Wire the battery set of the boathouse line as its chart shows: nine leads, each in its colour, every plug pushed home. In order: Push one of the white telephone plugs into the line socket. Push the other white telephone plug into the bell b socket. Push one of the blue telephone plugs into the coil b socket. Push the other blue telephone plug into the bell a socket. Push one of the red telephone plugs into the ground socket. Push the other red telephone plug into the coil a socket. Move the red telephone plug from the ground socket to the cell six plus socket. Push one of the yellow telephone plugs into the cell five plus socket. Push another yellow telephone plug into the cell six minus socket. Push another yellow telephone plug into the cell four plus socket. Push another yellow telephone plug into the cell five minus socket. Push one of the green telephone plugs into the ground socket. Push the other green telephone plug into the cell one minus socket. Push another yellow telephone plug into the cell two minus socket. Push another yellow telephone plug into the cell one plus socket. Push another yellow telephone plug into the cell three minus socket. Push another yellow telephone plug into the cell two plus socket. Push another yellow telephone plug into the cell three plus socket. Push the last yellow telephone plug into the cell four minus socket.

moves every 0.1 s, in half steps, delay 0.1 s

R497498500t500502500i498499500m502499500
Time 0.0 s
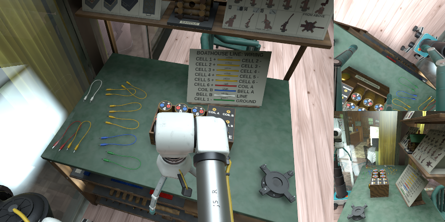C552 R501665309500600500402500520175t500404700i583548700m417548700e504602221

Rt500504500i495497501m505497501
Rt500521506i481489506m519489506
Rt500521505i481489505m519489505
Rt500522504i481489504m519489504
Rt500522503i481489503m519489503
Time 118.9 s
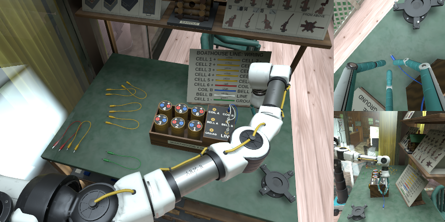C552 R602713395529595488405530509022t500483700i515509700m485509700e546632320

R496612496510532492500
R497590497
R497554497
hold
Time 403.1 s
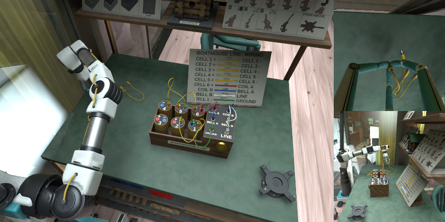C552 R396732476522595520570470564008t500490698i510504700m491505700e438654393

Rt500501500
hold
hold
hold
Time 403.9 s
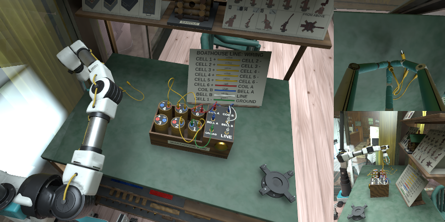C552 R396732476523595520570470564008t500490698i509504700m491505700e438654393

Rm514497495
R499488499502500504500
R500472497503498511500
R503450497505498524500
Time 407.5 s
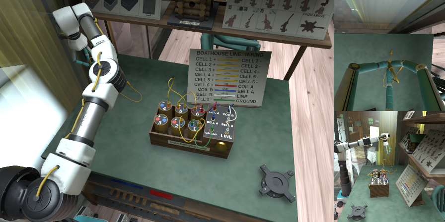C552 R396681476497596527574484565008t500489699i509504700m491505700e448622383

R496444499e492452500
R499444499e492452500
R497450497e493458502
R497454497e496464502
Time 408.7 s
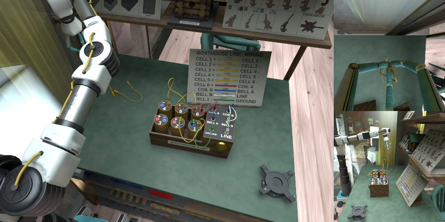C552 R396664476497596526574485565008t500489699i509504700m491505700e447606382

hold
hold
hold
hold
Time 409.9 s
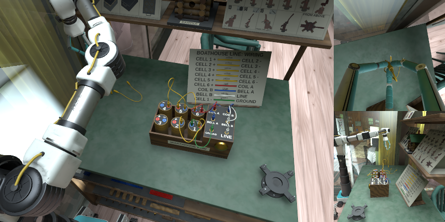C552 R400664472497597524590492543008t500489699i510504700m491505700e452605381

R543500450491590519500
R548498444490600520500
R551498441490606520500
R550500440490608520500
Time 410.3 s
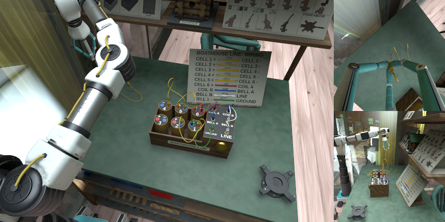C552 R407664464498598521600503496008t500489698i510504700m491505700e460605377

R550500440489610517500
R550500440489610517500
R551500441488610516500
R551500441489610515500
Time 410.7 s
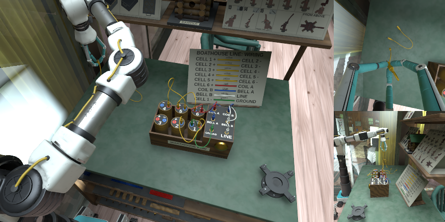C552 R416664454498599517577512438008t500489698i510504700m491505700e470605371

R551500438489610515500
R550500440489610512500i487498496e549494458
R550500440491610510500
R551500441489610509500
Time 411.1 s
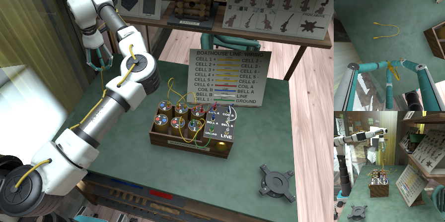C552 R425665444498599512524512404008t500489698i510504700m491505700e479605364

R550500440490612508500
R551500441490612508500
R548504441492610506500
R547508443490606505500
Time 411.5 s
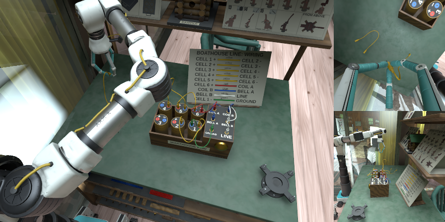C552 R434665434499600508461507408008t500489698i510504700m491505700e487604357

R544512446492598503500e536502457
R542512451492590503500e533500457
R536512457493580502500t500500501
R531512463494570500500
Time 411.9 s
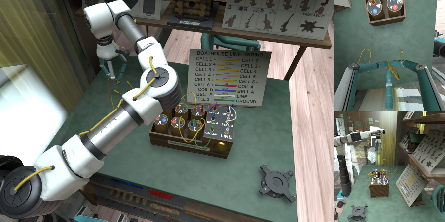C552 R442667425500600504417502444008t500489698i510504700m491505700e493604350

R523512469494556500500
R519512474496546499500
R513512480496534499500
R509516484497524500500
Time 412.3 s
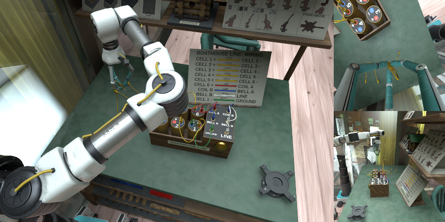C552 R447669419500600501403500477009t500489699i510504700m491505700e497604345

R504532490499514499500
R503552494500506500500t500501499
R511568494
R525576490
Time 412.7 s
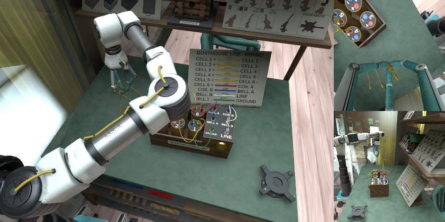C552 R449674417500600499401500488008t500489699i510504700m491505700e498606344

R540580485
R553580481500500503500
R571568473501500511500
R589554465502500521500
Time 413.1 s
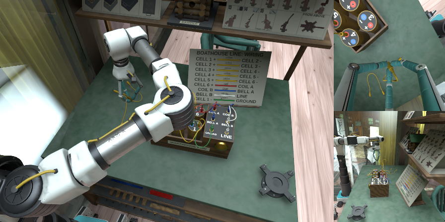C552 R455688416500600499401500488008t500489698i510504700m491505700e501613340

R607532457504500534500e554542387
R619518449503502544500
R625508449504502549500
R624506450502500548500
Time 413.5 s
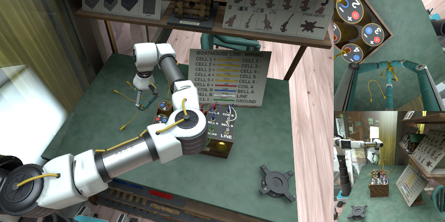C552 R470695410484599500402484488008t500489698i509504700m491505700e510620324

R610508457503500535500
R592508465502500521500
R556506478
R526502489
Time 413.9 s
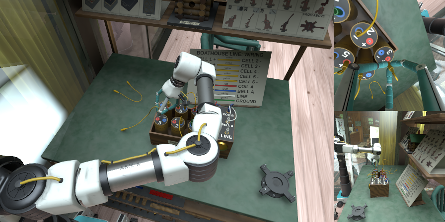C552 R489696402461592502408462488008t500489698i510504700m491505700e513625311

R504500496
hold
hold
hold
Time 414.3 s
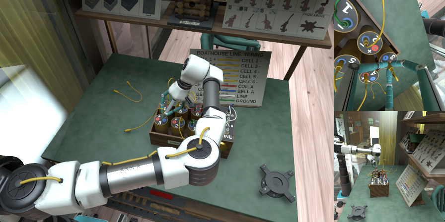C552 R492697401460592502409461488008t500489698i510504700m491505700e514626310

hold
hold
hold
hold
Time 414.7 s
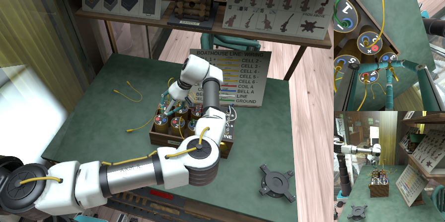C552 R492697401461592502409461488008t500489698i510504700m491505700e514626310

hold
hold
hold
hold
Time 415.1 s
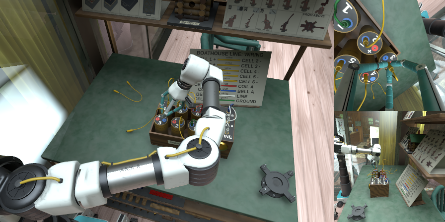C552 R492697401461592502409461488008t500489698i510504700m491505700e514626310

R501506499498500509500t500501500i485497495m515495494
R503516500495498514500t500502500i484496495m516495494
R503520500i484497495
R500516500
R497514497500500503500
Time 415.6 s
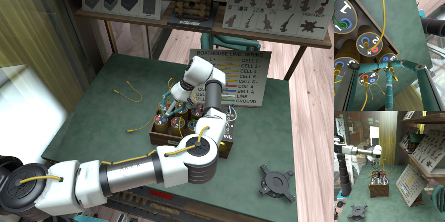C552 R493699401455589500411456489008t500489699i509504700m491505700e513627312

R496514496
R497516497
R499516499
R499514499m516496494
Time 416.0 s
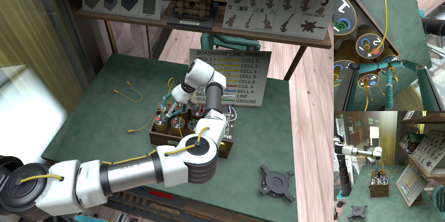C552 R493701401454589500412454489008t500489699i509504700m491505700e513628313

R500514497
hold
R497508497
R497506497
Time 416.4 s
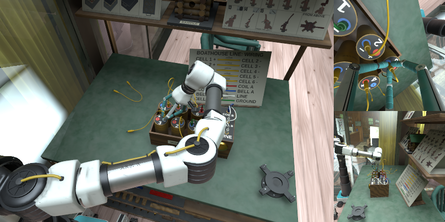C552 R493703401454589500412454488008t500490698i509505700m491506700e513628313

Ri485496494m517495494
hold
hold
Rt500507497i476492490m526490489
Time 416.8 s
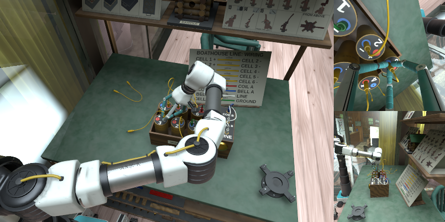C552 R493703401454589500412454488008t500490698i509505699m491506700e513628313

Rt500515493i467487484m534486483
Rt500515494i466486484m535485483
Ri466486483m535485482
R497508497t500512496i467487485m534486484
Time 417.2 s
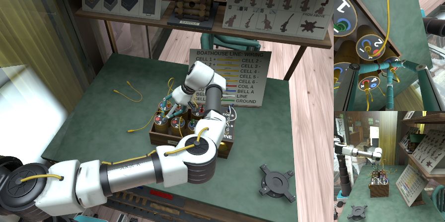C552 R493703401454589500412454488006t500493697i509505699m492506700e513629313

R500512497
R500518497
R500520497
R500522497
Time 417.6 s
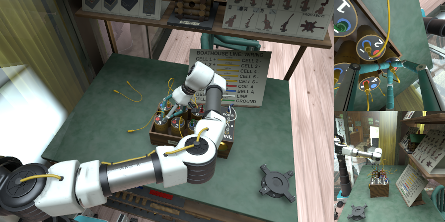C552 R493704401454589500412454488006t500494696i509506699m492507700e513629313

R500524497
hold
R498516496t500509497i466486484m534484483
hold
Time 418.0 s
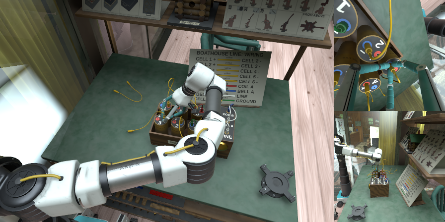C552 R493705401454589500412454488006t500495696i509507699m492508700e513629313

hold
R498506496t500505498i482493493m518492493
R498498496t500501500i500500501m500500501
R498496496t500499500i501500500m499500500
R496492496500500497500t500498500i501500500m499500500
R493472496499500486500t500497500i501500499m500500499
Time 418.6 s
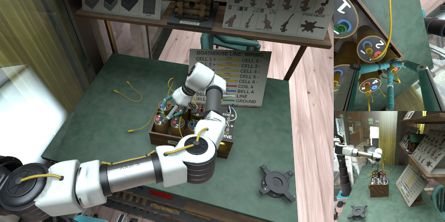C552 R493705401454589500412454489009t500494697i510508700m489509701e513629313

R490444496500500473500t500497500i502501499m499501499
R486408498501498455500t500497500i503502500m498502499
R479384500502494442500t500499500e497442503
R461382505507470442500t500497501i502501500m497501500e492438520
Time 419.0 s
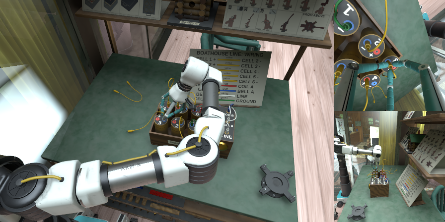C552 R493699401465594500407465488015t500490697i512509699m488510700e513626311

R442400510509444451500t500495502i502500500m498499500
R426438513510416471500t500495502m499498500
R419470515509400490500t500496502i501499500
R414494517507392504500
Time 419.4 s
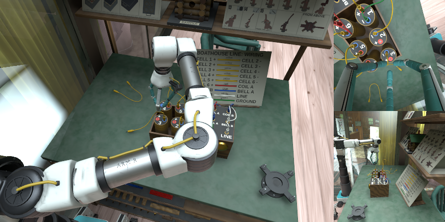C552 R487682402494600500407494463021t500485698i515510699m485510700e512617316

R413506515509388511500
R412508517510388512500e491506530
R412510517512388514500e490504532
R412506517515388513500
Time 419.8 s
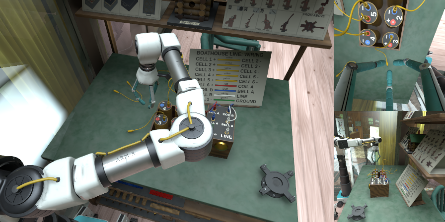C552 R473682405490600500447495415022t500483700i515509699m485509700e510617322

R413508518518388513500
R416510518519390515500
R420516516520390513500
R431526513523390513500
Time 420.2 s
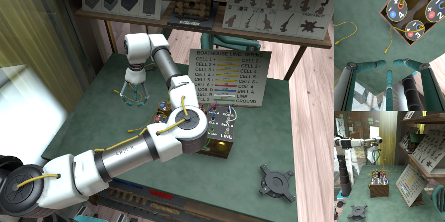C552 R459684409483599500509502400022t500483700i515509699m485509700e508618328

R442536510526390513500e496526513
R462550506529390513500e500530503
R475564504529392513500e501532499
R489582501532392513500
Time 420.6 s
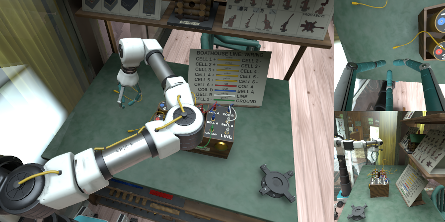C552 R448689411476597500565517426022t500483700i515509699m485509700e507622332

R499600499532396513500
R504622498529410510500
R507638498524432509500
R507646498514458505500
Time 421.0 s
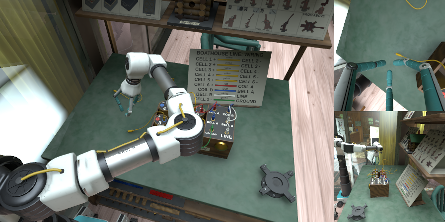C552 R447705411469595500593531479022t500483700i515509699m485509700e507629331

R506644497509480502500
R503622497
R503596497e493532505
R501558499
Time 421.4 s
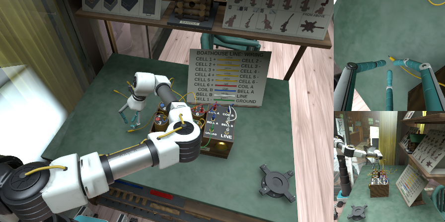C552 R448728411466594500594534499022t500483700i515509699m485509700e506639332

hold
hold
hold
R497498497
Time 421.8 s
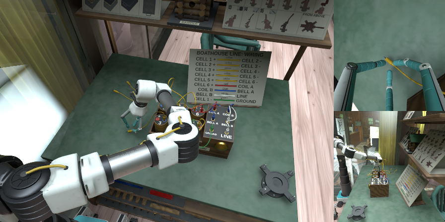C552 R449736411466594500594534499022t500483700i515509699m485509700e505641332

hold
R491508498
R482528499
R479540500
R483540501
